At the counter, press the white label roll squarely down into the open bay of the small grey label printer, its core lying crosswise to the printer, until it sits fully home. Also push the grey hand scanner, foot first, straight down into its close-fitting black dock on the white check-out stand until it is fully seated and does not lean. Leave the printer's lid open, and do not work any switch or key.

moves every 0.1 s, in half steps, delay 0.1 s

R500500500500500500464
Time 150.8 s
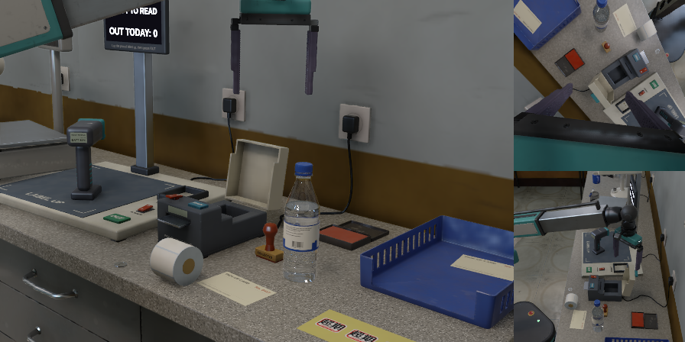C514 R509541565500600500400500491128e489478551

R494504494500502500500
R488512484500504500500
R476524465500510500500
R466536448500516500500
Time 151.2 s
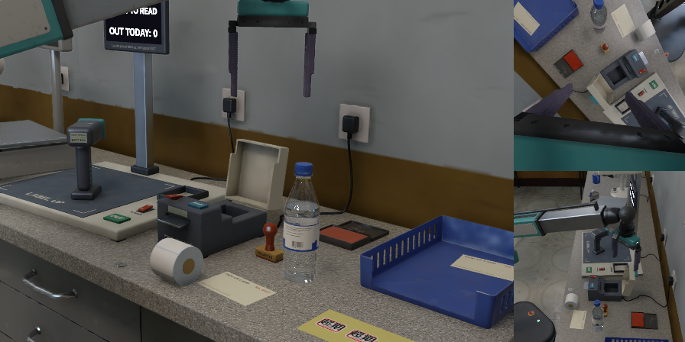C514 R507543562500600500400500493125e488479550

R456544433500524500500
R451548425500530500500
R450550422500532500500
R449552424499534502500
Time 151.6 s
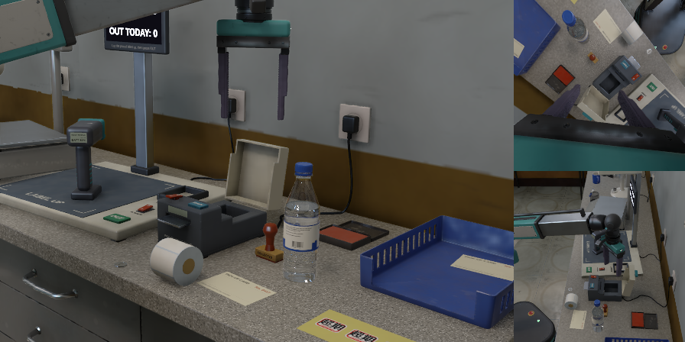C514 R498552548500600500401500511092e479487537

R449552424499536502500
R449552424499536502500
R449550424500536500500
R451552425500536500500
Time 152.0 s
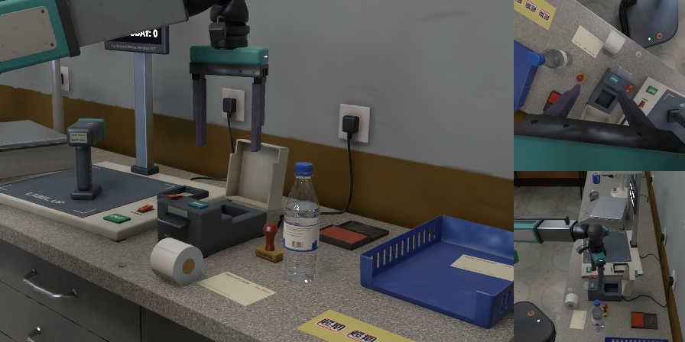C514 R488563532500600501407500536092e468497522

R451554425497534501500
R451556425497532501500
R452558428500530500500
R454558432500526500500
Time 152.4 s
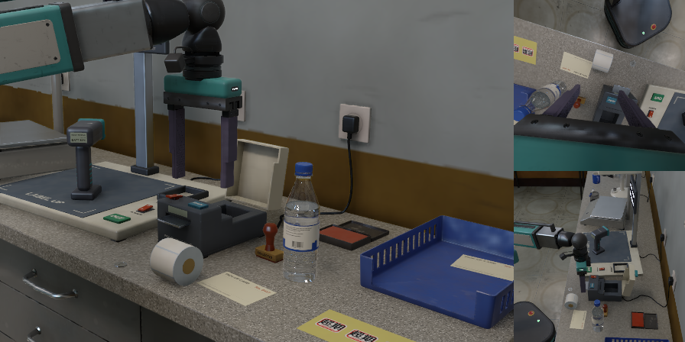C514 R477575517500600500418500557092e457508508

R462556443499518502500
R471552455499510502500
R482542471
R490530485498502499500
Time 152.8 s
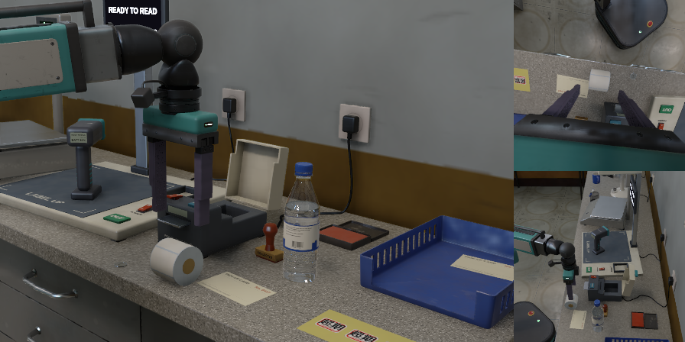C514 R470586506500600500425499567092e448518496

R496518495
hold
hold
R502502501500500500492
R500516500
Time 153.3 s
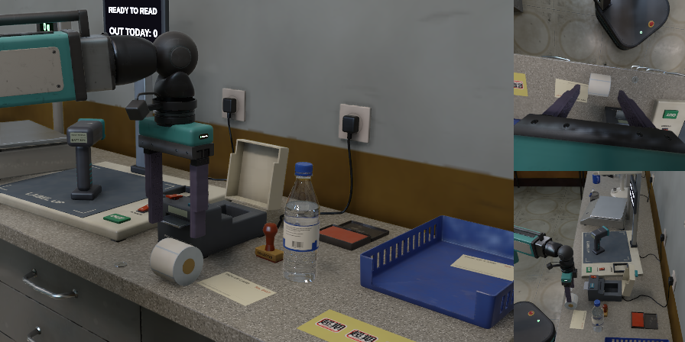C514 R469589504500600500426500567092e446521495

R500532500
R500542500
R500544500
R500536500
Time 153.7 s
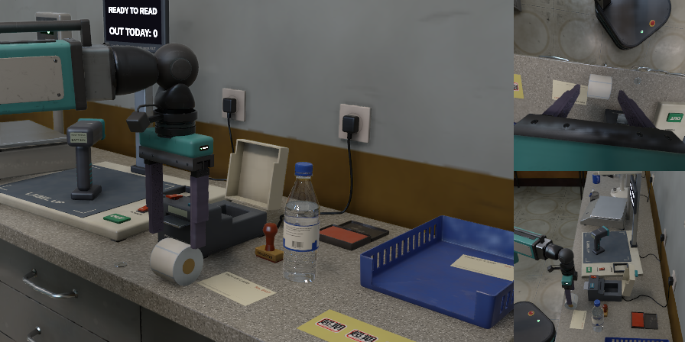C514 R469595504500600500426500567092e446526495

R500524500
R500512500
hold
hold
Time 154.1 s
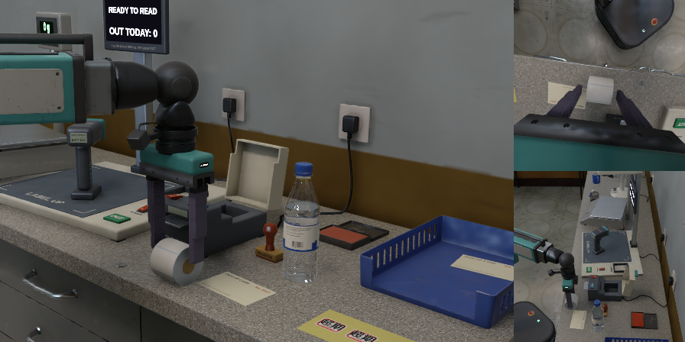C514 R469601504500600500426500567084e446530495

R499498502500500500460
R499500502500500500460
R500500500500500500460
R500500500500500500490
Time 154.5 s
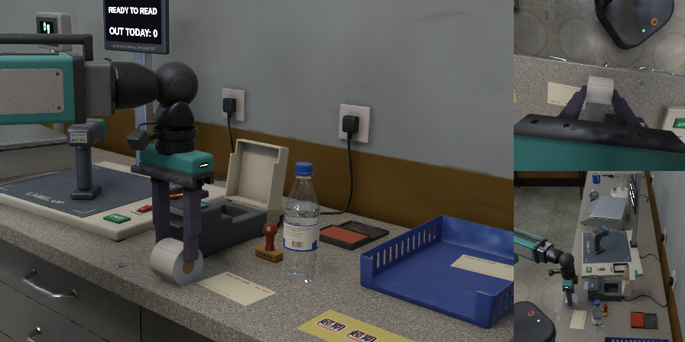C514 R469601504500600500426500567059e446530495

R500500500500500500490
R500500500500500500490
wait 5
R501484505
R504464514
R508436526
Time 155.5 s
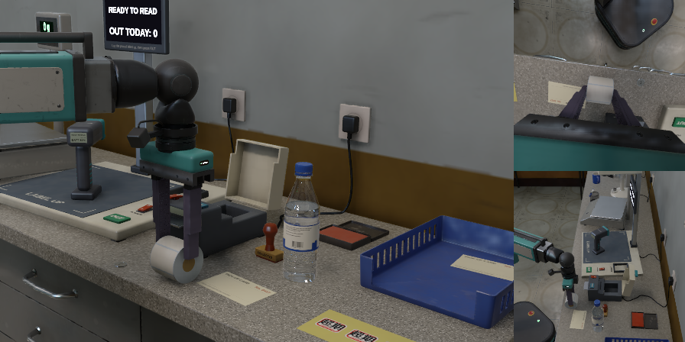C514 R470599505500600500426500567059e446530495

R512414535
R514400543
R516400551500498500500
R521416570
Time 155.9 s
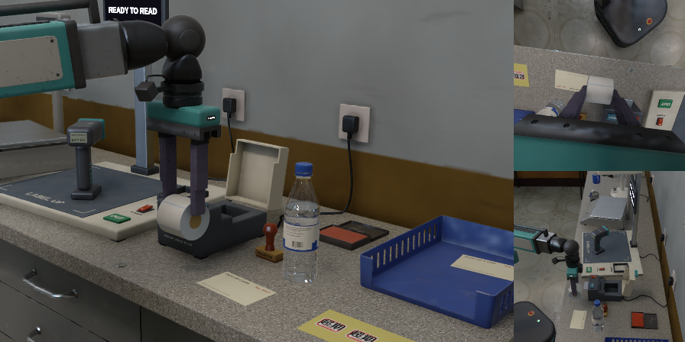C514 R472581513500600500426500567059e449516501

R527438588
R532464600
R535484606
R535496611
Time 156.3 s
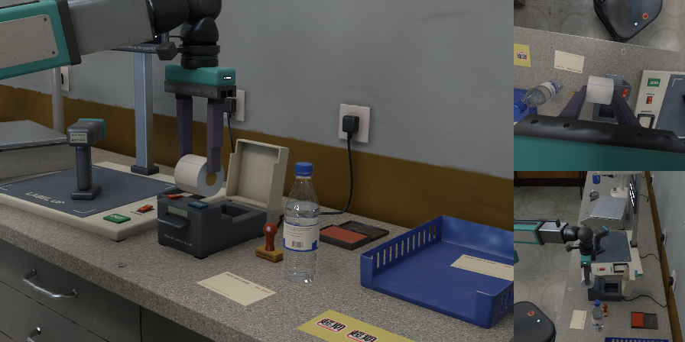C514 R478570531500600499425501566059e456505517

R535504611503498499500
R533522603
R529544589
R519560559
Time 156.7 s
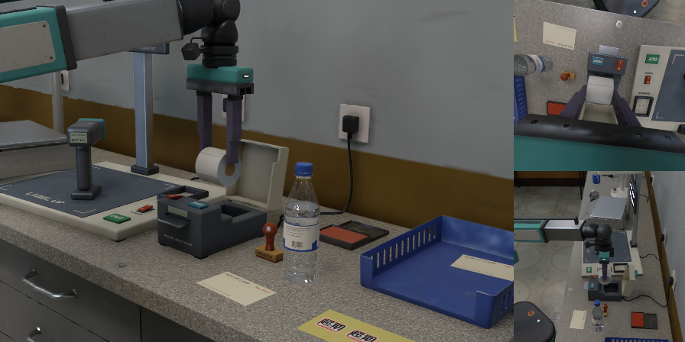C514 R485573553500600500425500566059e464505537

R510564531
R503552511
R501534503
R498516499
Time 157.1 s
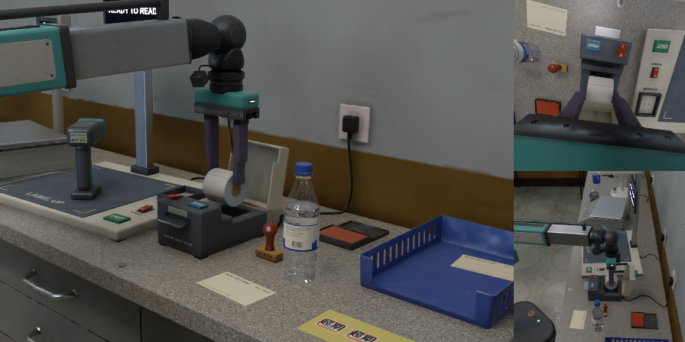C514 R487585559500600500425500566059e467516544

hold
hold
hold
hold
R502506501
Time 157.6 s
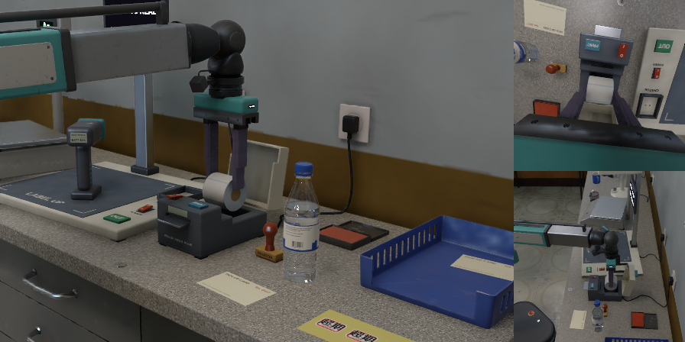C514 R487586559500600500425500566059e467518544

R502516501
R502528501
R500536500
R498540499
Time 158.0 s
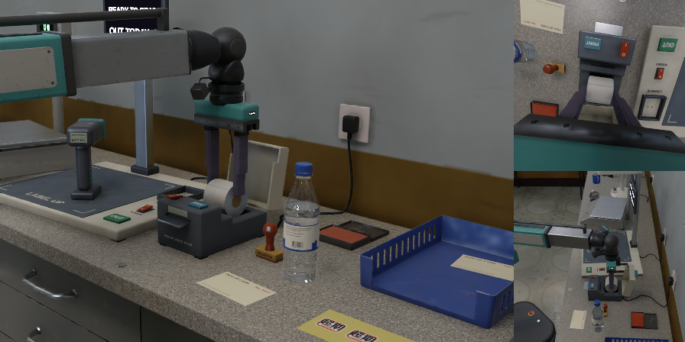C514 R487590559500600500425500566059e467521544

R500538500
R500530500
R500522500
R500516500
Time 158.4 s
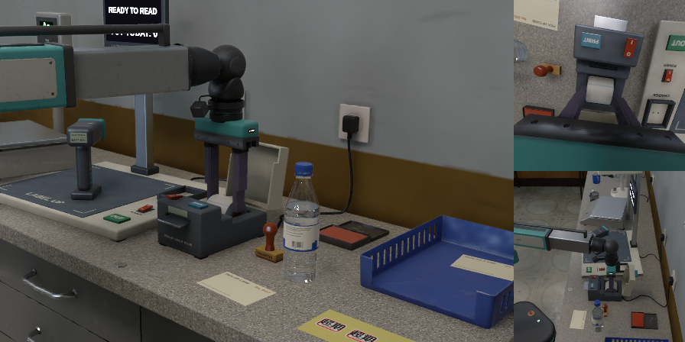C514 R487598559500600500425500566059e467527544

R500516500
R500518500
R500518500499500502500
hold
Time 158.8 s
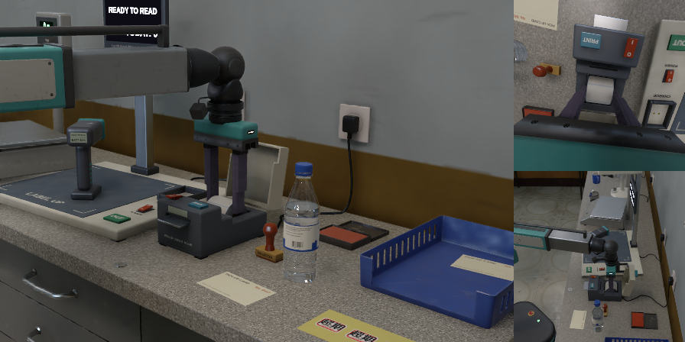C514 R487598559501600501425500566059e467528544

hold
R500510500
R500502500499500502522
hold
hold
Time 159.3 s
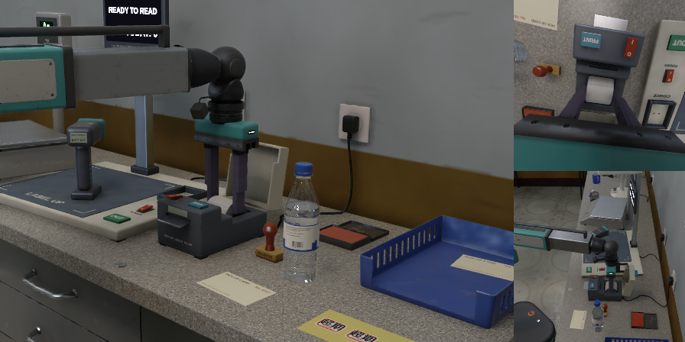C514 R487598559500600500425500566059e467528544

hold
R500500500
hold
hold
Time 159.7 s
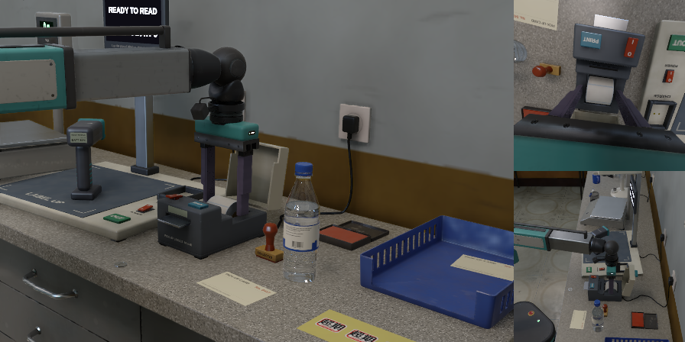C514 R487598559500600500425500566081e467528544

hold
R499484502
R495466501500500500520
R480444507500496500500
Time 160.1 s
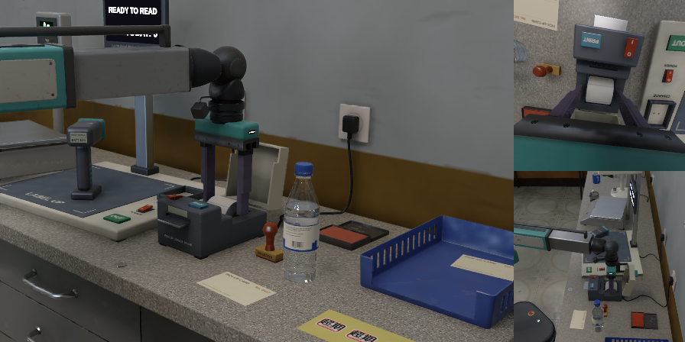C514 R487597559500600500425500566081e467527544

R459434511500492500500
R433440519500484500500
R412456523500476500500
R400474525500470500500
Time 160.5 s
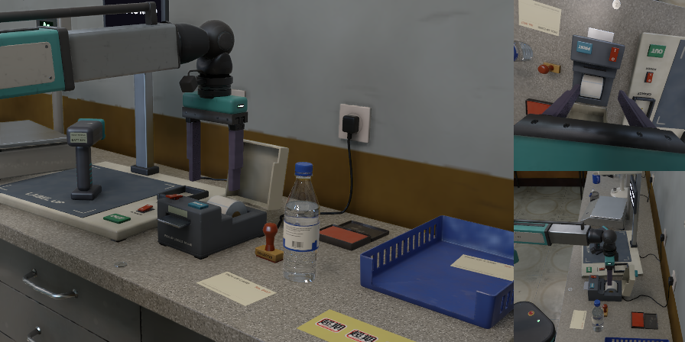C514 R479585561500600500421500561101e460517546

R394486526500466500500
R393492528500464500500
R395494529499462502500
R396494527499462502500
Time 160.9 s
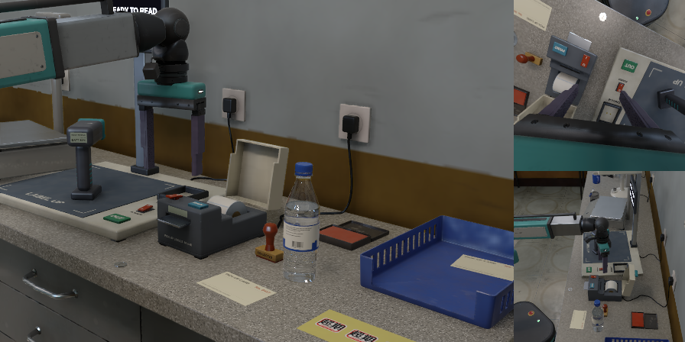C514 R458581567501600500409501541101e440514549

R396494527499464502500
R393494528502468501500
R395494529502470501500
R396492527501476503500
